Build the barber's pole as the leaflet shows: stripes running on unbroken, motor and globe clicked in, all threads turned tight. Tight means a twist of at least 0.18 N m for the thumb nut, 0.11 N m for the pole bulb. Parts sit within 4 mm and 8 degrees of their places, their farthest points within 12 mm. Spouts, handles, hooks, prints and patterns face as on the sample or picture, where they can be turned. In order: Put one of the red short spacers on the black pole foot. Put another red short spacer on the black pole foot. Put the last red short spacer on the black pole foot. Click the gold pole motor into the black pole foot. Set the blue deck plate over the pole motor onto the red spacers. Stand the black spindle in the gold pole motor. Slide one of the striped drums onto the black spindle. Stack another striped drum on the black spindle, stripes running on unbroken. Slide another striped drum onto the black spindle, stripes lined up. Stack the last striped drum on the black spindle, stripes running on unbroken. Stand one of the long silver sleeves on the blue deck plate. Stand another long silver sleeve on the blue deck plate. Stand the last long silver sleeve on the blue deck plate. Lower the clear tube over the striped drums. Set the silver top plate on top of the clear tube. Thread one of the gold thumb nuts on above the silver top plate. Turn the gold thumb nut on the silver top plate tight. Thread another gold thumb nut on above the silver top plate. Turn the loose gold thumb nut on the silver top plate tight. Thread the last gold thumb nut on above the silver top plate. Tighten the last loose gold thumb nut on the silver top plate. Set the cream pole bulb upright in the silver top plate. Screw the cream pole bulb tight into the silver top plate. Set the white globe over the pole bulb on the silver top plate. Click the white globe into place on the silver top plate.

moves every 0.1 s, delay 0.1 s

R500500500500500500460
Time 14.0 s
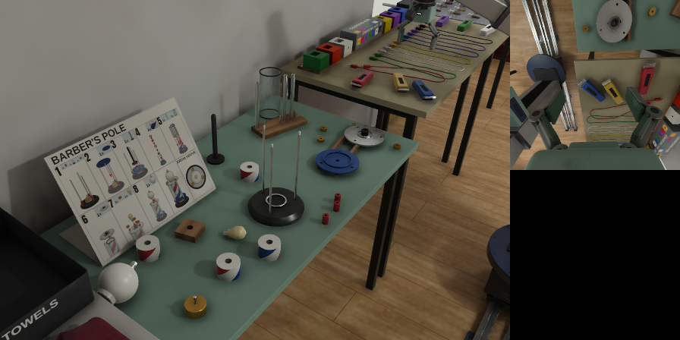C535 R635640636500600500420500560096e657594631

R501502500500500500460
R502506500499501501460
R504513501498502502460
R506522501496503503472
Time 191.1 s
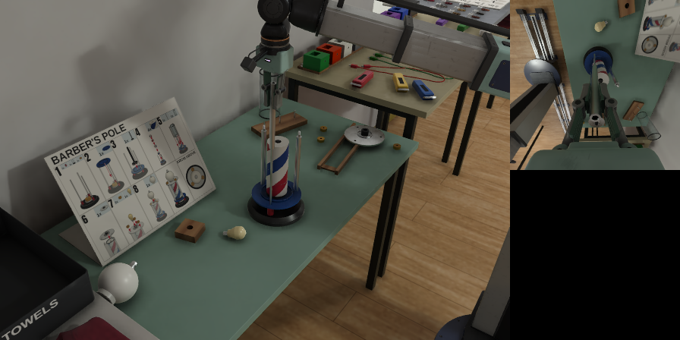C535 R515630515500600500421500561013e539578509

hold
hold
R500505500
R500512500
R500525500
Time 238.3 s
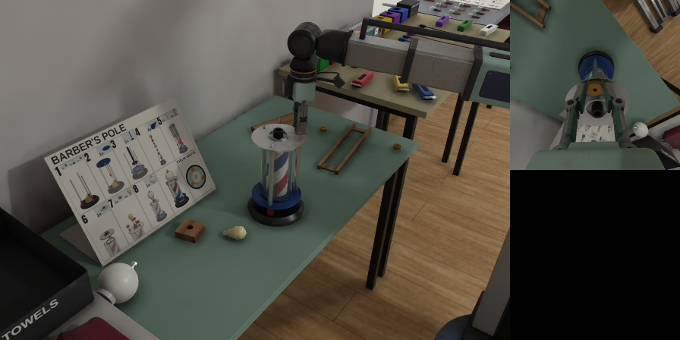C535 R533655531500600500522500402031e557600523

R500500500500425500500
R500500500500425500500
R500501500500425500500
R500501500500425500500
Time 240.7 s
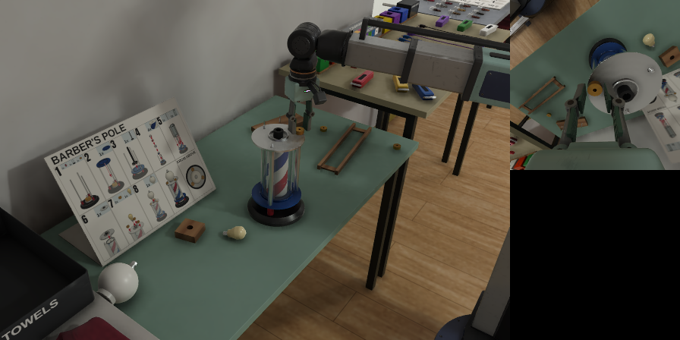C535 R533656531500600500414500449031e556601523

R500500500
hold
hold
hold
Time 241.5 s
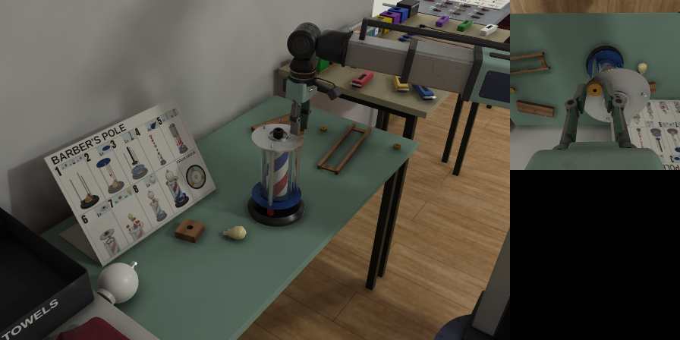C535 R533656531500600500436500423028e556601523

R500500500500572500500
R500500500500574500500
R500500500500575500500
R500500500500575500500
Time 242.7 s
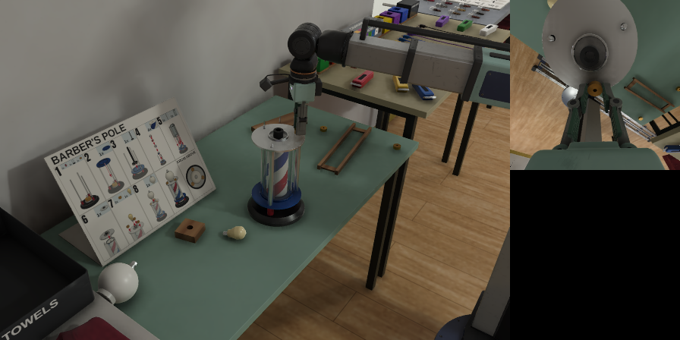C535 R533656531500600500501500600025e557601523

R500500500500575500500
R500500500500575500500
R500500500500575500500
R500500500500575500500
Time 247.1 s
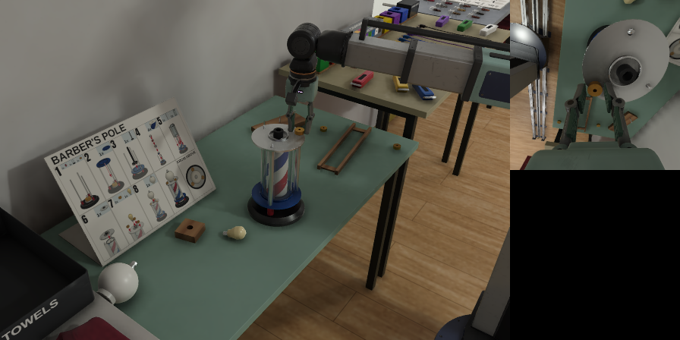C535 R533656531500600500402500520031e556601523

R500500500500425500500
R500500500500425500500
R500500500500429500500
R500500500500448500500
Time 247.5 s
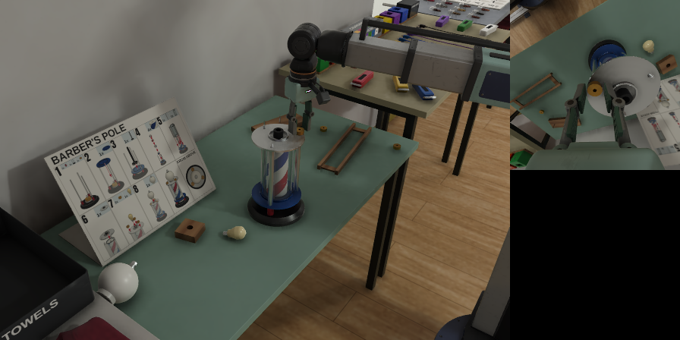C535 R533656531500600500419500441031e557601523

hold
R500500500500489500500
hold
hold
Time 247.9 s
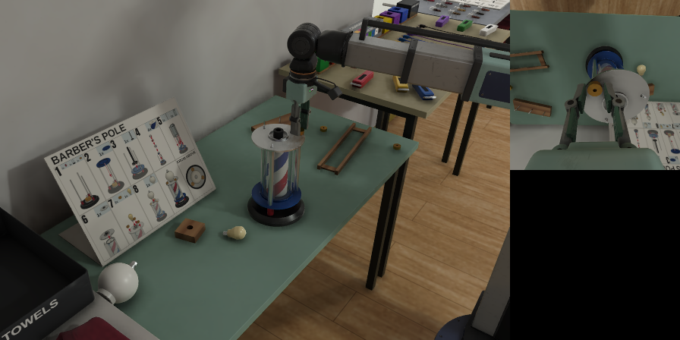C535 R533656531500600500445500417031e556601523

hold
R500500500500523500481
R500500500500546500500
R500500500500566500500
R500500500500573500500
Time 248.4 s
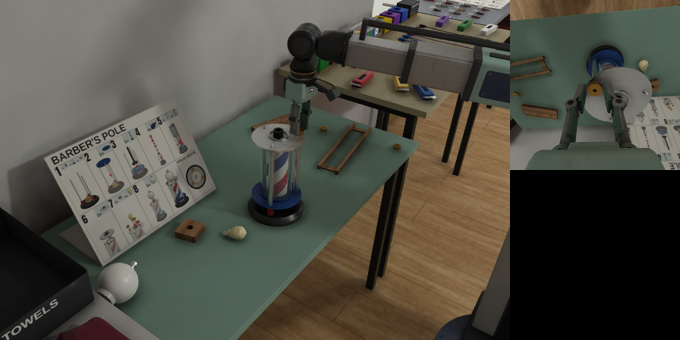C535 R533656531500600500430500428028e557601523

R500500500500574500500
R500500500500575500500
R500500500500575500500
R500500500500575500500
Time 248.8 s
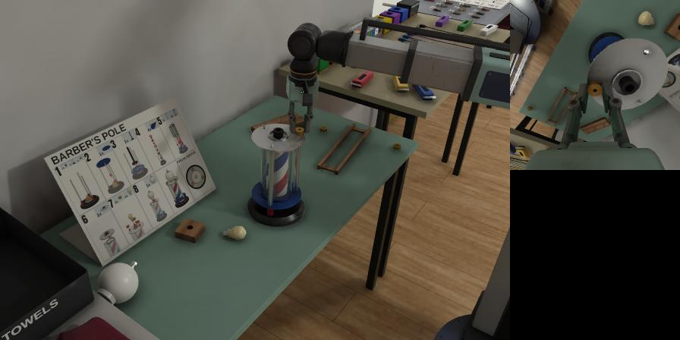C535 R533656531500600500400500502024e557601523

R500500500500575500500
R500500500500575500500
R500500500500575499500
R500500500500575499500
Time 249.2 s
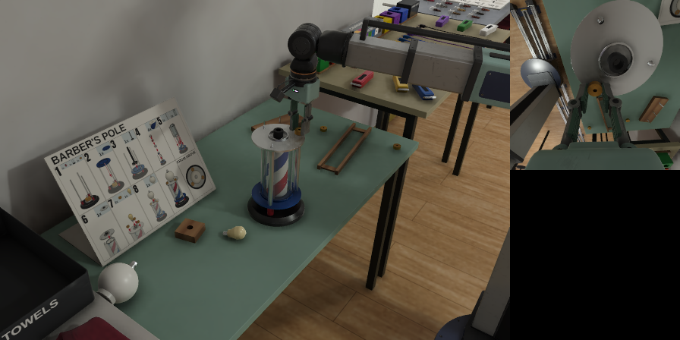C535 R533656531500600500434500575024e557601523

R500500500500575500500
R500500500500575500500
R500500500500575500500
R500500500500575500500
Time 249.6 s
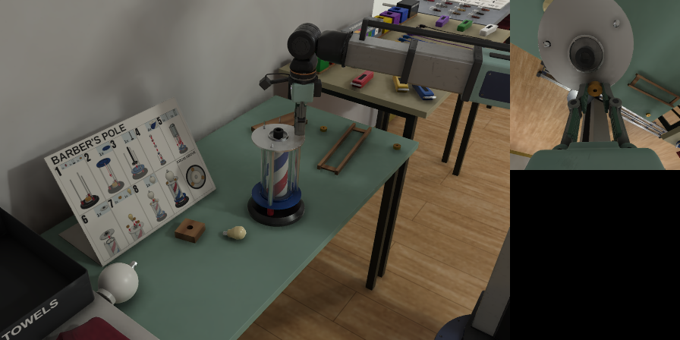C535 R533656531500600500512500599024e557601522

R500500500500575500500
R500500500500575500500
R500500500500575500500
R500500500500575500500
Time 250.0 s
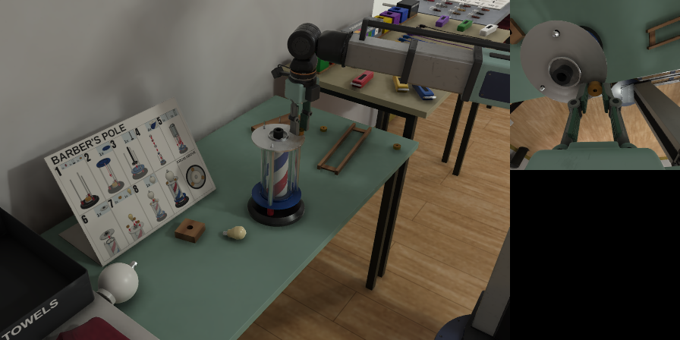C535 R533656531500600500582500558024e557601523

R500500500500575500500
R500500500500575500500
R500500500500575500500
R500500500500575500500
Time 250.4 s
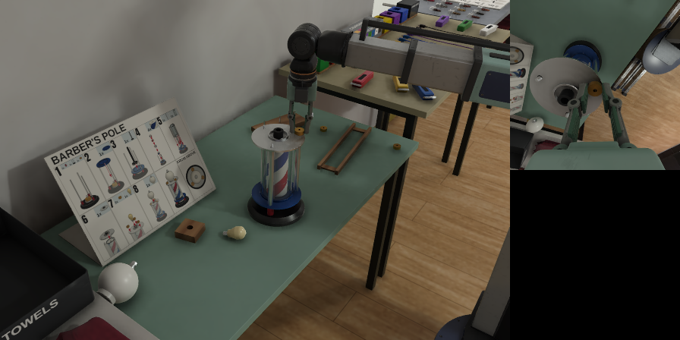C535 R533656531500600500598500478024e557601523

R500500500500575500500
R500500500500575500500
R500500500500575500500
R500500500500571500500
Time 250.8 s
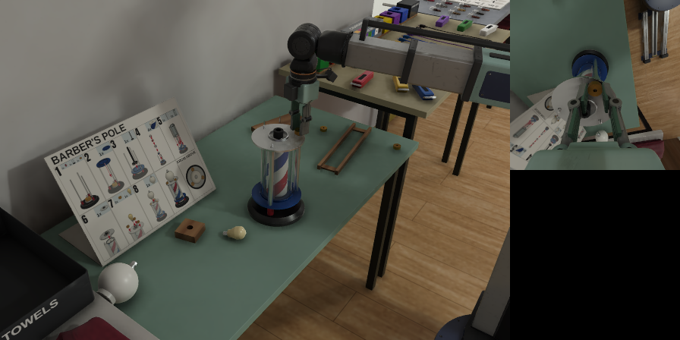C535 R533656531500600500549500413024e557601523

R500500500500552500500
R500500500500530500500
hold
hold
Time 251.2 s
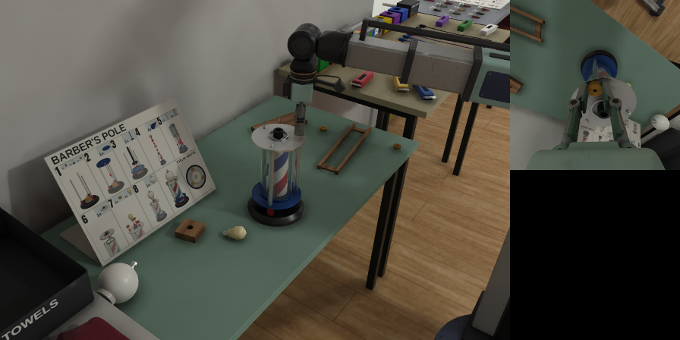C535 R533656531500600500487500401024e557601523

hold
hold
R500500500500476500510
R500500500500453500507
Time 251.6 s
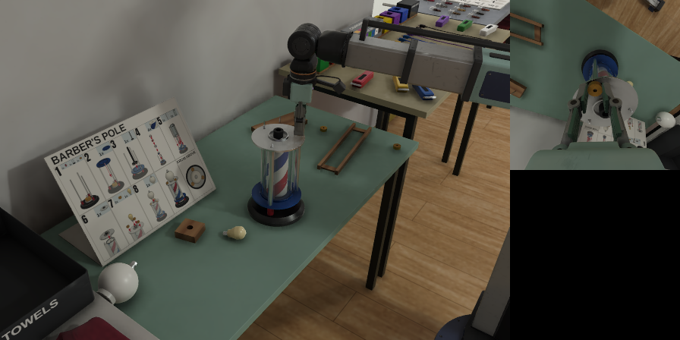C535 R533656531500600500484500401024e557601523

R500500500500434500500
R500500500500428500500
R500500500500426500500
R500500500500425500500
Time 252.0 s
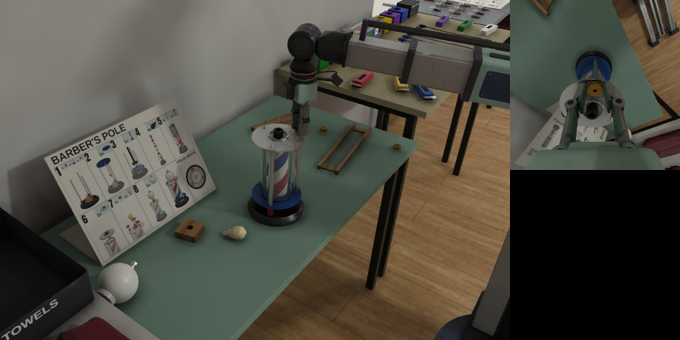C535 R533656531500600500541500409031e557601523

R500500500500425500500
R500500500500425500500
R500500500500425500500
R500500500500425500500
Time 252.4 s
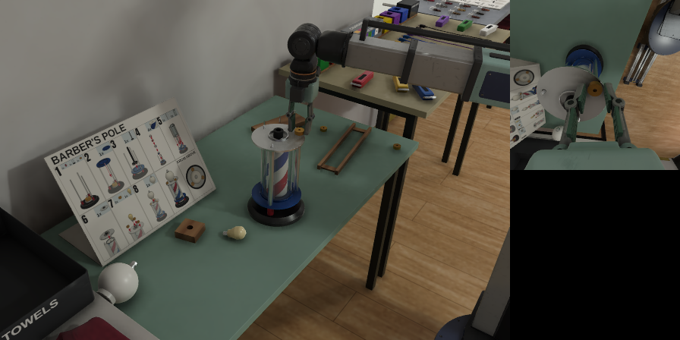C535 R533656531500600500595500470031e557601522

R500500500500425500500
R500500500500425500500
R500500500500425500500
R500500500500425500500
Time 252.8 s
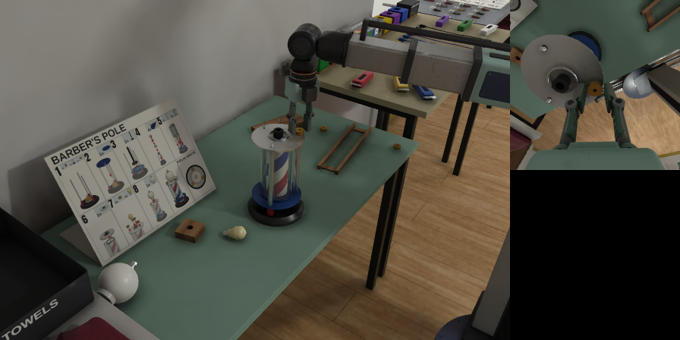C535 R533656531500600500586500551031e557601522

R500500500500425500500
R500500500500425500500
R500500500500425500500
R500500500500425500500
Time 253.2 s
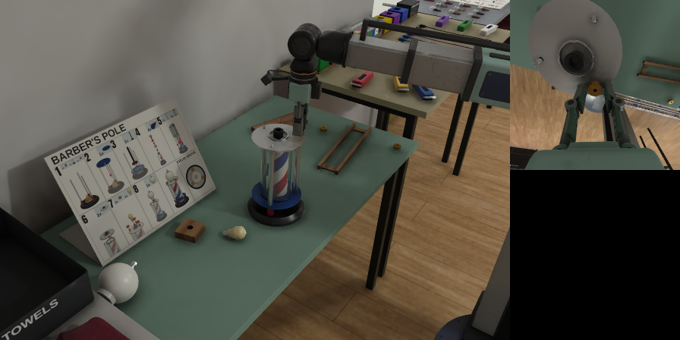C535 R533656531500600500520500598031e557601523

R500500500500425500500
R500500500500425500500
R500500500500425500500
R500500500500425500500
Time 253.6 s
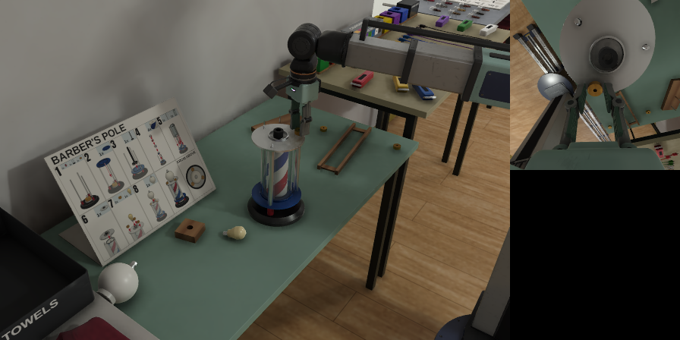C535 R533656531500600500441500581031e557601523

R500500500500425500500
R500500500500425500500
R500500500500425500500
R500500500500425501500
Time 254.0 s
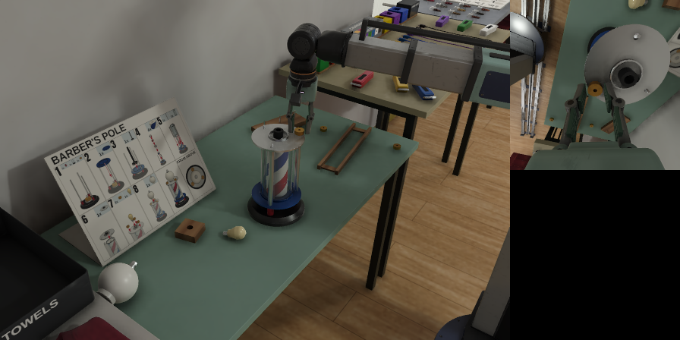C535 R533656531500600500401500510031e556601523

R500500500500425501500
R500500500500429501500
R500500500500448500500
hold
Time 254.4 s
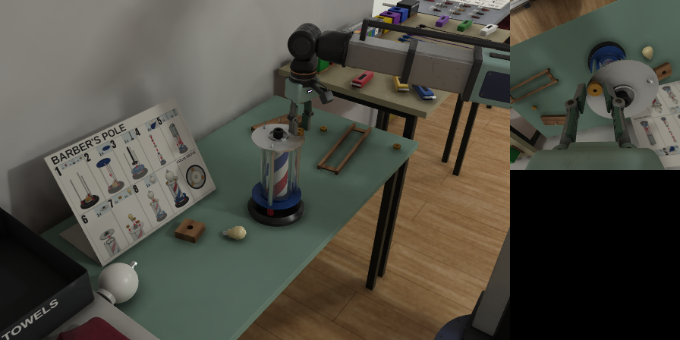C535 R533656531500600500425500433031e557601523

R500500500500489500500
R500500500500497500500
hold
hold
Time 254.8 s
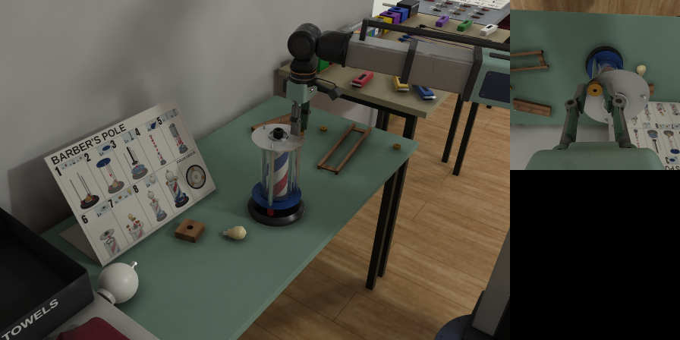C535 R533656531500600500445500417031e557601523

hold
R500500500500523500481
R500500500500547500500
R500500500500566500500
R500500500500573500500
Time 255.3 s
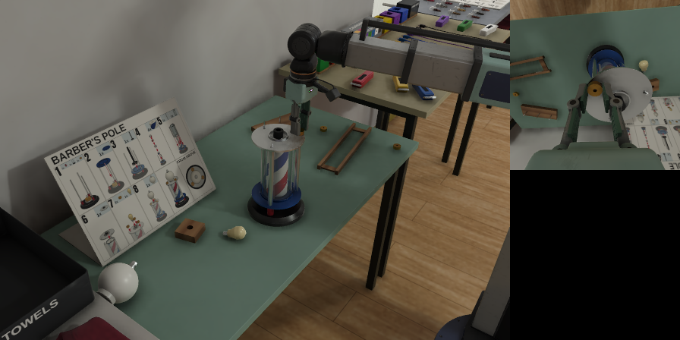C535 R533656531500600500430500428024e557601523

R500500500500574500500
R500500500500575500500
R500500500500575500500
R500500500500575500500
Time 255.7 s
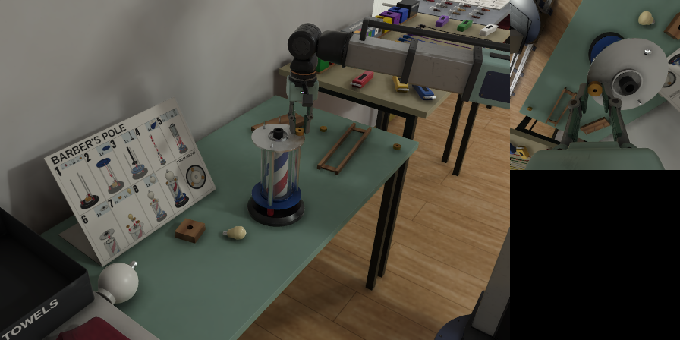C535 R533656531500600500400500502024e557601523

R500500500500575500500
R500500500500575500500
R500500500500575500500
R500500500499575500500
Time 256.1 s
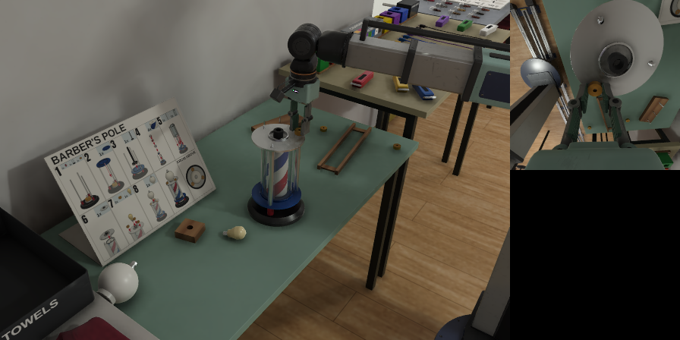C535 R533656531500600500434500575024e557601522

R500500500499575500500
R500500500499575500500
R500500500500575499500
R500500500500575499500
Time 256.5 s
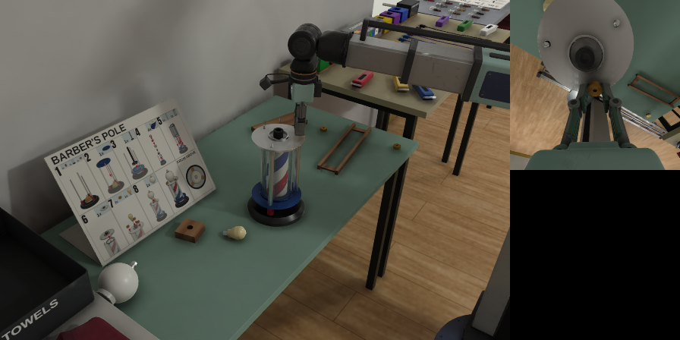C535 R533656531500600500512500599024e557601523

R500500500499575500500
R500500500500575500500
R500500500500575500500
R500500500500575500500
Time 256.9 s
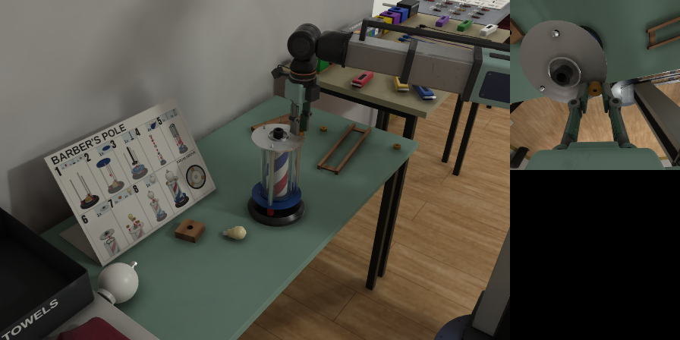C535 R533656531500600500582500558024e557601523

R500500500500575500500
R500500500500571500500
R500500500500552500500
R500500500500530500500
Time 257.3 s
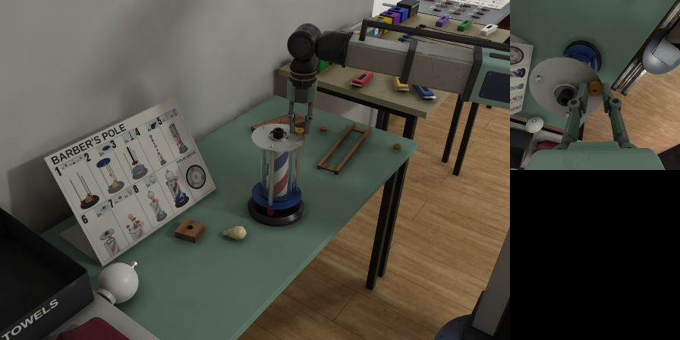C535 R533656531500600500598500479024e557601523

hold
hold
hold
hold
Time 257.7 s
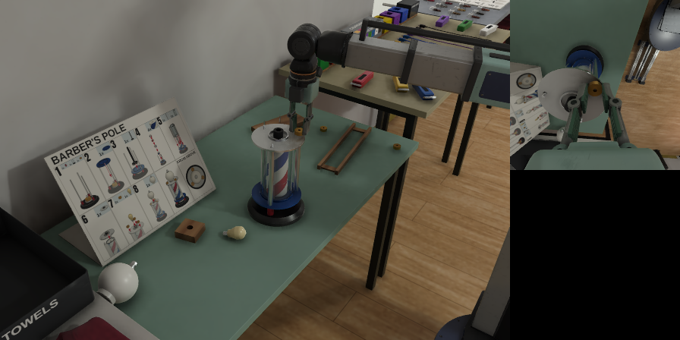C535 R533656531500600500589500455023e557601523

R500500500500510500500
R500500500500522500500
R500500500500541500500
R500500500500558500500
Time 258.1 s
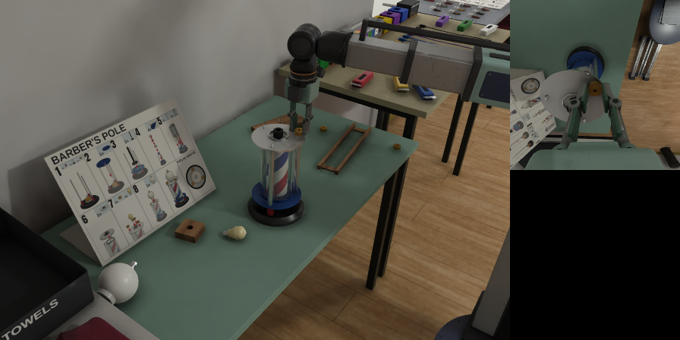C535 R533656531500600500583500444023e557601523

R500500500500569500500
R500500500500571500500
R500500500500553500500
R500500500500531500500
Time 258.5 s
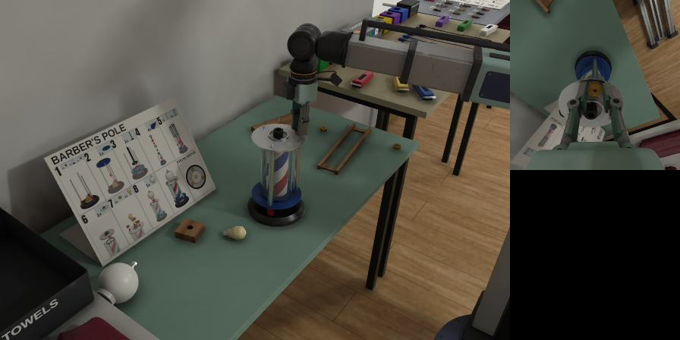C535 R533656531500600500527500404026e557601523

R500500500500513500500
hold
hold
hold
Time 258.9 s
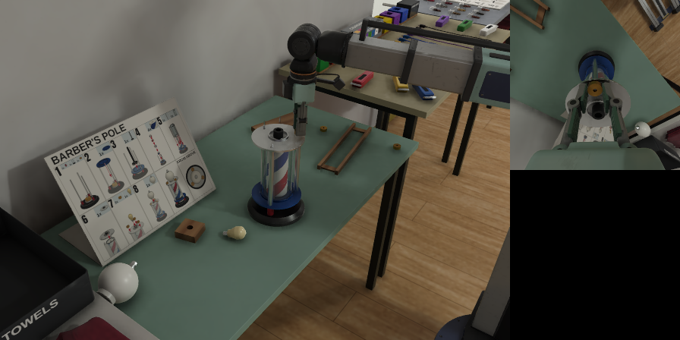C535 R533656531500600500510500400025e557601523

R500500500500501500525
hold
hold
hold
R500500500500501500500
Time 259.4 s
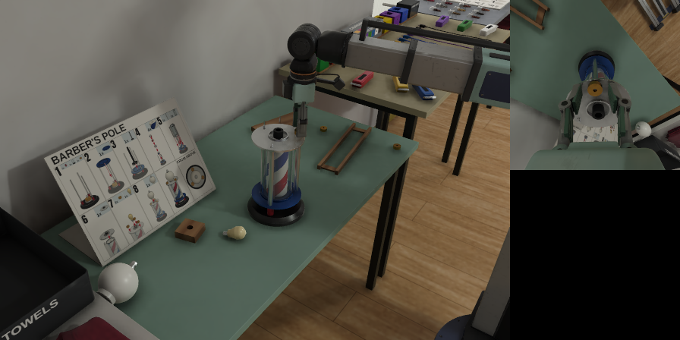C535 R533656531500600500509500400050e557601523

hold
hold
hold
R500497500
R500492500
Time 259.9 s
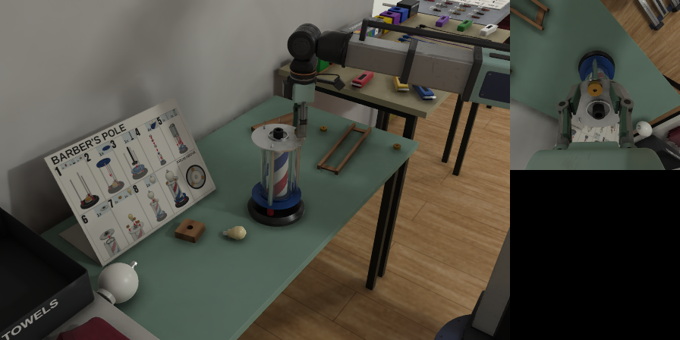C535 R533656531500600500508500400050e557601523

R501484503
R502475508
R506476522500497500500
R511488539500492500500
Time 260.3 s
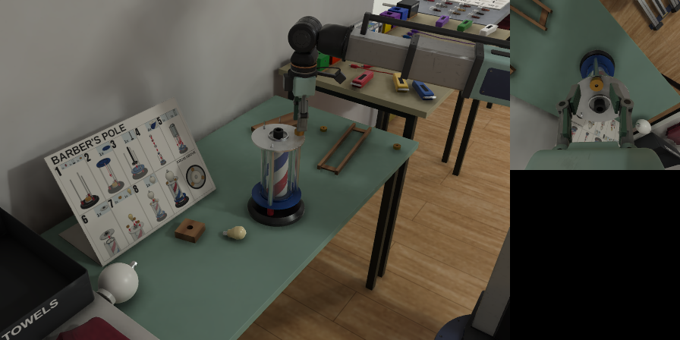C535 R534651532500600500508500400050e557598523

R515504552500486500500
R517515557500481500500
R516520556500477500500
R515522554500475500500
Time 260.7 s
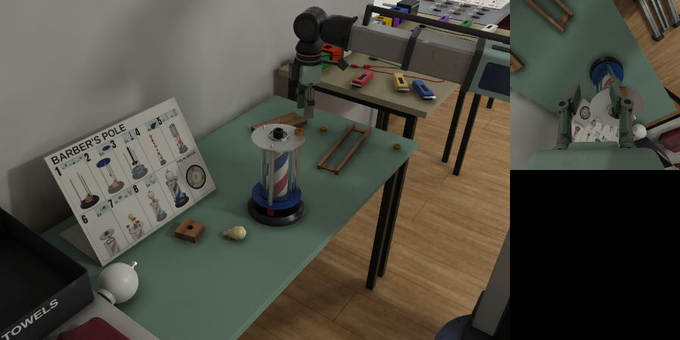C535 R538652548500600499524499403050e560596535

R515523553500474500500
R515523552501475500500
R516523552501475500500
R515523552501475500500
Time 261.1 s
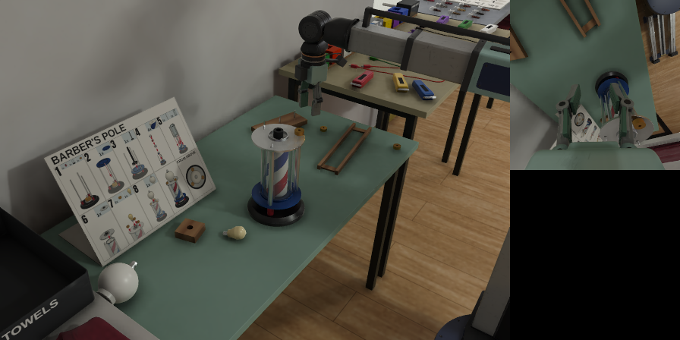C535 R544659565500600499550499413050e564602551

R515522552500474500500
R515522552500474500500
R515523553501474499500
R515523553501475500500
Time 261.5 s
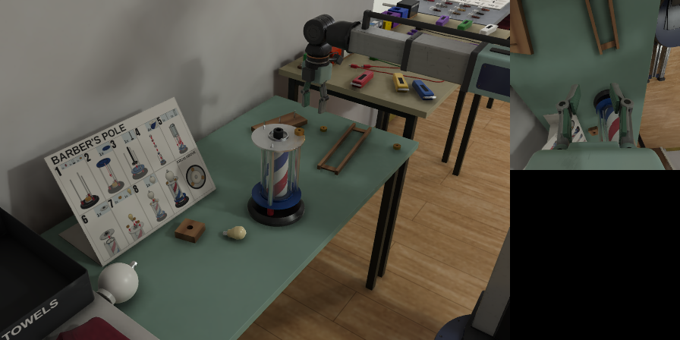C535 R549666582500600499573499431050e568609565

R515523552501475500500
R515523552500475500500
R516522552500475500500
R515522553500474500500
